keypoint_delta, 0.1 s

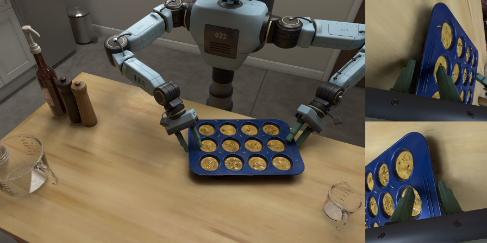R 33 747 640, 43 76 -49, -87 49 -1, 42. L 395 748 664, -58 63 -51, -74 -68 0, 39. Camera 795, 0 70 72, 100 1 0

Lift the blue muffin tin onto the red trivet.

R497495503 L504496503500500500500500500
